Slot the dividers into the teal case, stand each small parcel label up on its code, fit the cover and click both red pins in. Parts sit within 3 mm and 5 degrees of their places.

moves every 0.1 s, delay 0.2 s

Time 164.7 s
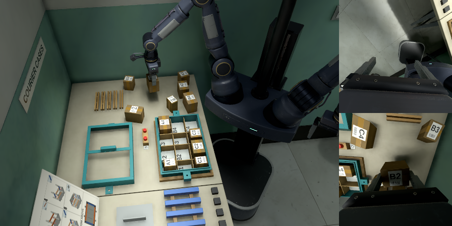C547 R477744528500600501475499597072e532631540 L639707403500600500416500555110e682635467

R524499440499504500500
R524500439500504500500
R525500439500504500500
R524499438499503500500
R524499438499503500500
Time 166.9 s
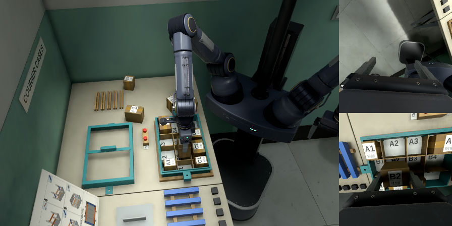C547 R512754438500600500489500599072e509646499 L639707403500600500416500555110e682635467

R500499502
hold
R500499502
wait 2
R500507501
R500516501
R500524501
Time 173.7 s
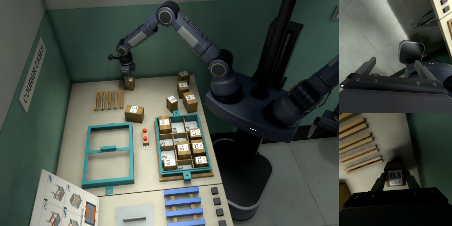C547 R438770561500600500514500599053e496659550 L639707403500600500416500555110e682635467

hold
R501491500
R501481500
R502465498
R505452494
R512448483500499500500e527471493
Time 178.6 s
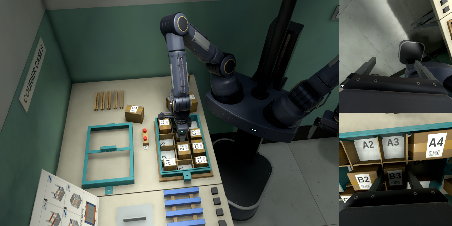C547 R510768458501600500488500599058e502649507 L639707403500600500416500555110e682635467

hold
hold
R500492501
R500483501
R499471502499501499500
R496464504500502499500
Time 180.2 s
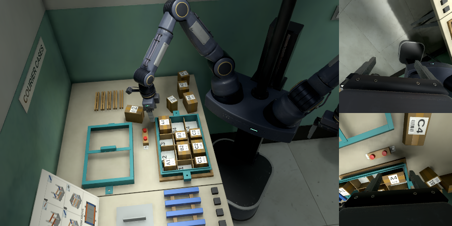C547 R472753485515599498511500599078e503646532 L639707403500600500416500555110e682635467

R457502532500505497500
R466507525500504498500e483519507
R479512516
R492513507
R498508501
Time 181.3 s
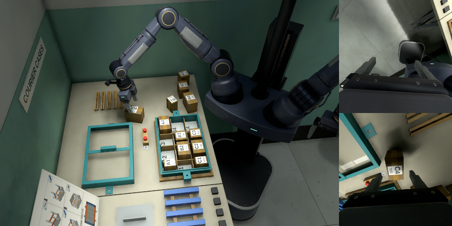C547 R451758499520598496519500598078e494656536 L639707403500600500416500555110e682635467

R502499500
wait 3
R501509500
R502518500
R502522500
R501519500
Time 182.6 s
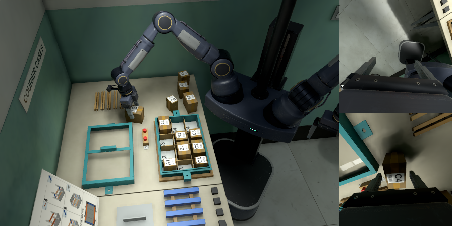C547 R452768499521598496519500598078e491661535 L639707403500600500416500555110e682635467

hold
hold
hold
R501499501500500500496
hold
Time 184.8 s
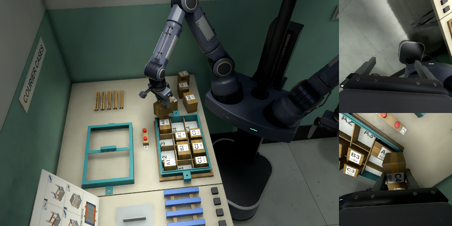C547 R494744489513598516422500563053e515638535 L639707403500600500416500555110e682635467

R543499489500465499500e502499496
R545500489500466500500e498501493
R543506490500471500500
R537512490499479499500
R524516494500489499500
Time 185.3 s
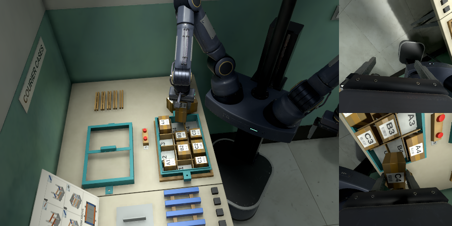C547 R516744483500598521400499504053e514638531 L639707403500600500416500555110e682635467

R511516498500496500500
R503510500
hold
R500500501
hold
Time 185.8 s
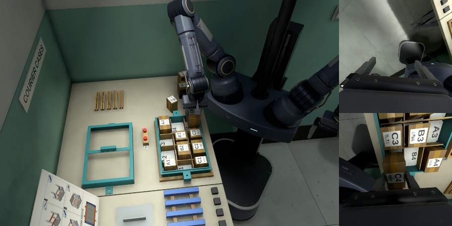C547 R525751481497598521401500488053e509642524 L639707403500600500416500555110e682635467

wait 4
R499499501
hold
hold
hold
R501509501
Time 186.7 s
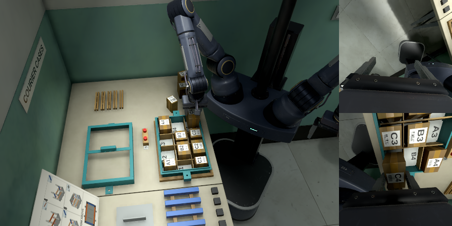C547 R524751481498598521401500489053e509642524 L639707403500600500416500555110e682635467

R501519502
R500528502
R500530501
R501524501
R501515501500500500510
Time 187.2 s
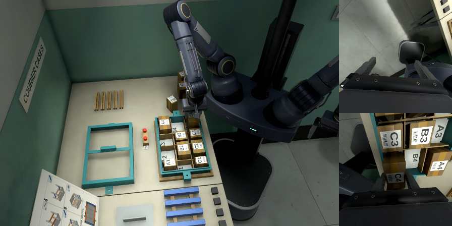C547 R524761481498598521401500489053e501648517 L639707403500600500416500555110e682635467

R501506501500500500505
hold
hold
hold
hold
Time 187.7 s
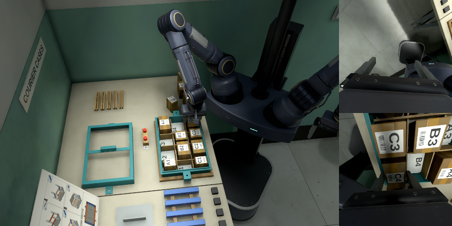C547 R524766481498598521401500489058e499651514 L639707403500600500416500555110e682635467

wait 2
R500491500e502496508
R499482501499499500500
R496473507498497500500
R491469515497493499500
R481478530494488498500
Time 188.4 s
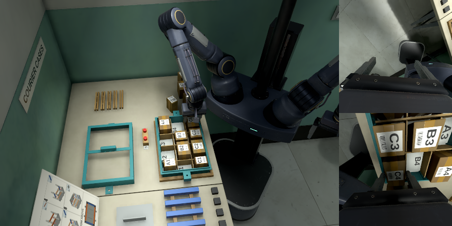C547 R524761481498598520401500488058e503646521 L639707403500600500416500555110e682635467

R472491542493484498504
R471497544493483498500
R473498541493483498500
R474499538494484498500
R473500539495485498500
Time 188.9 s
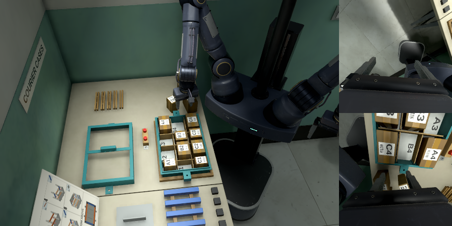C547 R512754499498600508407501464062e530632540 L639707403500600500416500555110e682635467

R474502538495487498500
R483508527497491499500
R493512513
R498509504
R500503501
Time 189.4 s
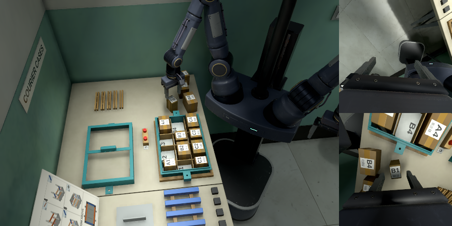C547 R500756516500600499416500446062e533631540 L639707403500600500416500555110e682635467

hold
R501500500
hold
hold
R500510501
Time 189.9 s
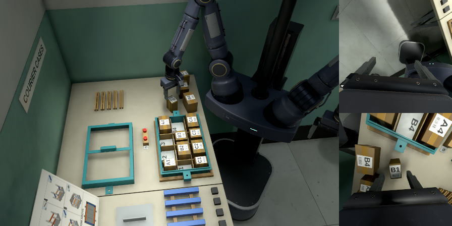C547 R500758517500600500416500445062e531632541 L639707403500600500416500555110e682635467

R501519501
R501523500
R500519500
R500511500
R501504500
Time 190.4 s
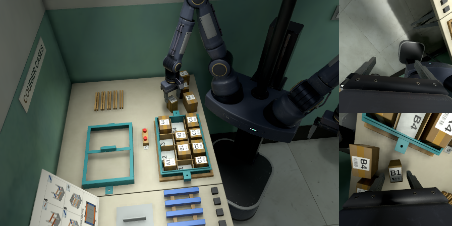C547 R500765517500600500416500445062e521637542 L639707403500600500416500555110e682635467

hold
R501499500500500500473
hold
hold
R500500501
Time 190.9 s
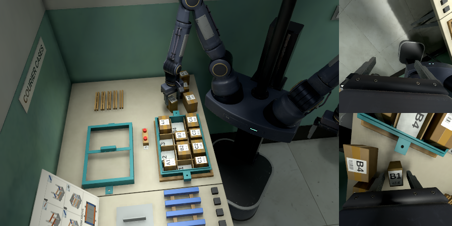C547 R500767517500600500416500445062e519637542 L639707403500600500416500555110e682635467

hold
hold
R500500500500500500496
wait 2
R500491501
R500479501
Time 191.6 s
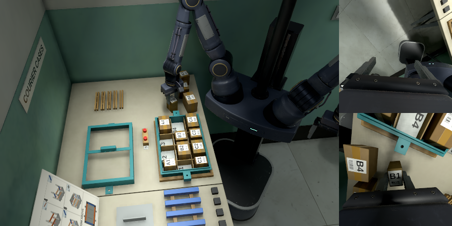C547 R500767517500600500416500445037e519637542 L639707403500600500416500555110e682635467

R500461502
R501448499
R502441489500502500500
R504446477500505500500
R506464462500515499500e524496494
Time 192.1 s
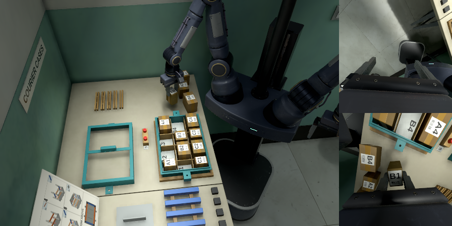C547 R500746515500600500416500446037e545627537 L639707403500600500416500555110e682635467

R507481449499525499500
R507494447499530499500
R506498453499530500500
R506500458500529500500
R505500460500529500500
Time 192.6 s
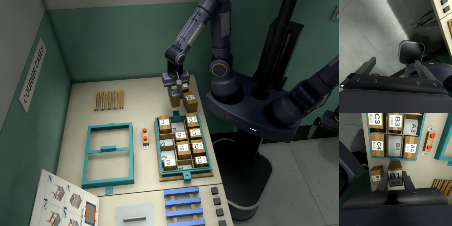C547 R504736492500600500401500485037e543628538 L639707403500600500416500555110e682635467

R505500462499528500500
R505500460499530500500
R506500455500534500500
R507500452500537500500
R508499451500538500500
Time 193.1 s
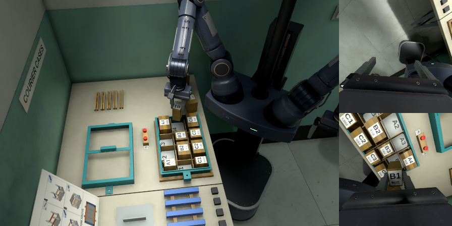C547 R506736470500600500408500539037e514639537 L639707403500600500416500555110e682635467

R508499450499539500500e474517458
R509499448499539500500e480517454
R509500445500539500500e487517449
R510502439500539500500e493518443
R509509441499533501500e497520444
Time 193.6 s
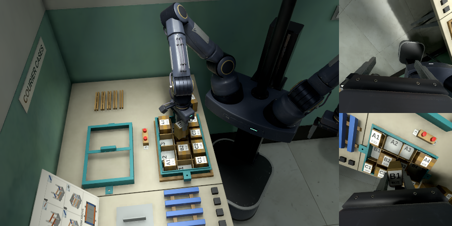C547 R510736442501600501455500589037e501649514 L639707403500600500416500555110e682635467

R508524453499522501500
R505534471499511500500
R502530487
R500520497
R500508502
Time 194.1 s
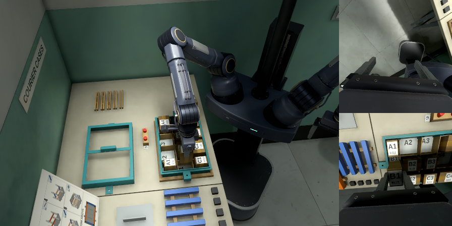C547 R514749420500600501489499599037e499660491 L639707403500600500416500555110e682635467

R500502502
R500500501
hold
hold
hold
R500508501
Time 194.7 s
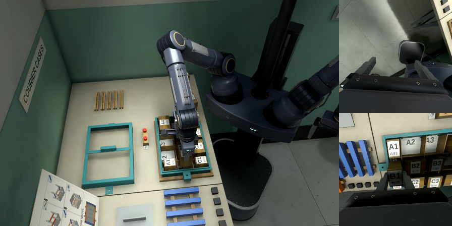C547 R514751420500600500489500599037e499661490 L639707403500600500416500555110e682635467

R500519500
R500528500
R500531501e494516490
R501525501e494514492
R500515501500500500510e497509495
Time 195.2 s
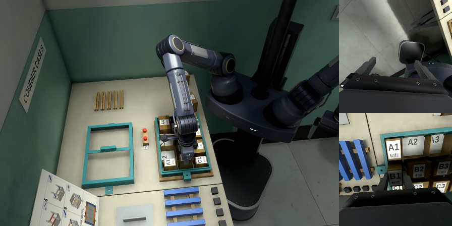C547 R513762420500600500489500599037e497665487 L639707403500600500416500555110e682635467

R500506501500500501505e499504498
Re500501499
hold
hold
hold
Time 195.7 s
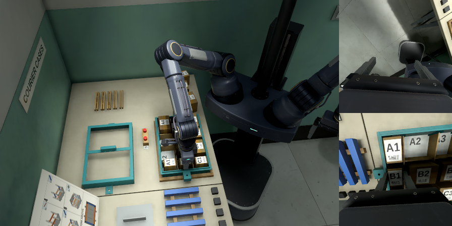C547 R513766420500600500489500599042e496668485 L639707403500600500416500555110e682635467

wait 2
R501491501
R501482502
R501473507500500499500
R500470515500499499500
R501478532500498499500
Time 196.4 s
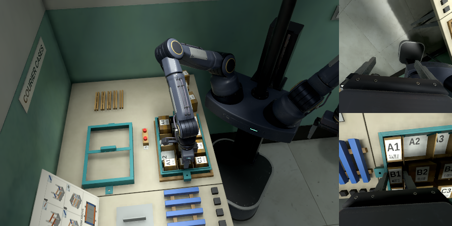C547 R514761420500600500489500599042e497664488 L639707403500600500416500555110e682635467

R502489549500498498530e498479542
R502496560500498498500e499480549
R502498565500497498500e504479551
R502499566501496497500
R502499566501496497500
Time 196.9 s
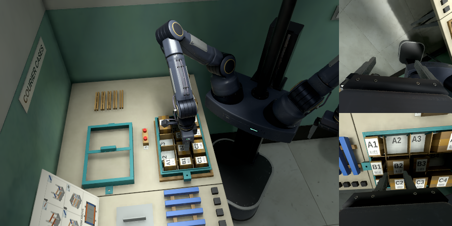C547 R514753442502600500485501599042e498652510 L639707403500600500416500555110e682635467

R502499565501496497500
R502499565501496497500
R502499565501496497500
R503499565501496497500
R503499565502496497500
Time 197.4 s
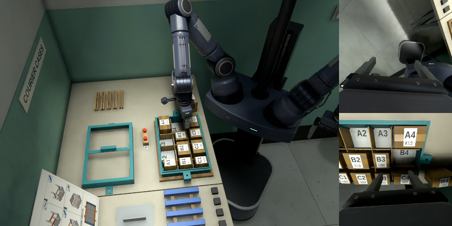C547 R515753477507600501478501598072e513639535 L639707403500600500416500555110e682635467

R502499566502496497500
R502498566501495497500
R502498564501495497500
R502499564502495497500
R501499565502495497500
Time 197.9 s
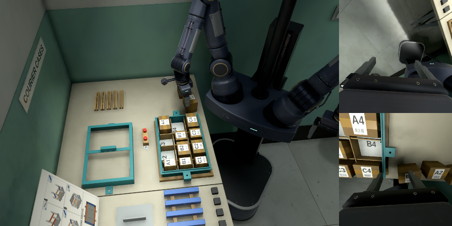C547 R516753511513599503471501596072e541628538 L639707403500600500416500555110e682635467

R501499565501496497500
R502499566501496497500
R502498567502496497500
R501499565502496498500
R501503558502497498500
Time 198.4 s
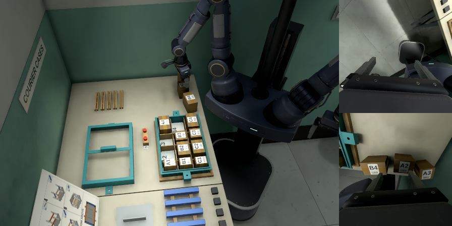C547 R517752545517598505465501594072e545627535 L639707403500600500416500555110e682635467

R501507548502497498500
R500511531
R500514514
R500510504
R500504501
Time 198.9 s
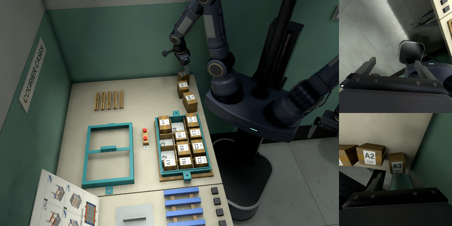C547 R518755569519598507461501592072e534630540 L639707403500600500416500555110e682635467

hold
hold
R500505500
R500511500
R500518500
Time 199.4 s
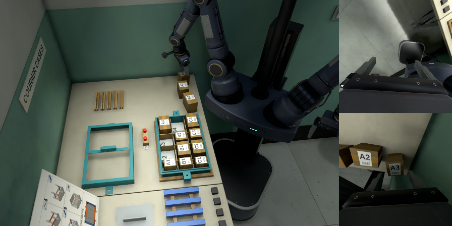C547 R518758570519598508461500592072e533631541 L639707403500600500416500555110e682635467

R500521500
R500518500e485510513
R500512500
hold
R500501500
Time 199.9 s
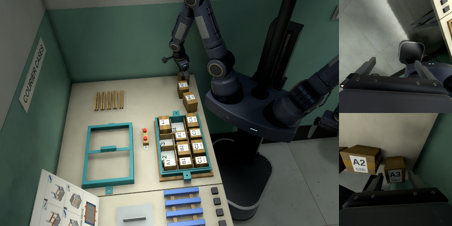C547 R517767570519598508461500592072e524636547 L639707403500600500416500555110e682635467

hold
R500500500500500500479
hold
hold
hold
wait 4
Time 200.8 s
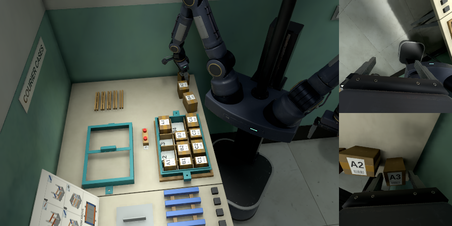C547 R517768570519598508461500592072e524636547 L639707403500600500416500555110e682635467

hold
R501500500500500500496
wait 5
R500491501
R500479501
R500461500
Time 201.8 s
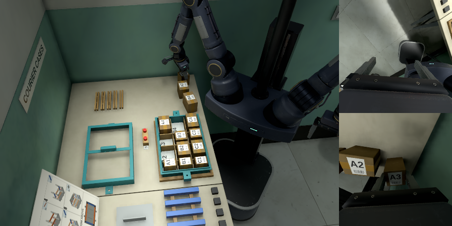C547 R518767570519598508461500592053e525636546 L639707403500600500416500555110e682635467

R500448497
R497445486
R494452473500501500500
R491469456500502500500
R488485442500504499500e522497491
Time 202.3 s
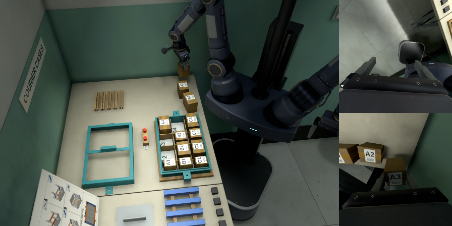C547 R517744566519598508461500592053e548626531 L639707403500600500416500555110e682635467

R486496435499505499500e508499499
R485500432499505500500
R486501433499506500500
R486500433499506500500
R486500432499506500500
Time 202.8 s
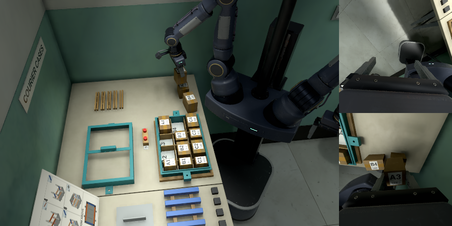C547 R510738535520598508468499595053e553626531 L639707403500600500416500555110e682635467

R485500431499507500500
R485501432499507500500
R485501432498506500500
R486500432498506500500
R486500432499506500500e433535493
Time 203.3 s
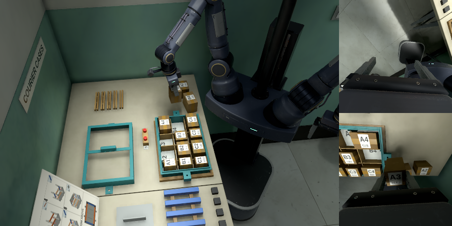C547 R502738499521598506479499598053e528633541 L639707403500600500416500555110e682635467

R486501432499505500500e438536479
R486504433499504500500e447535467
R489516446500503501500e460532464
R493527461499502501500
R496528479
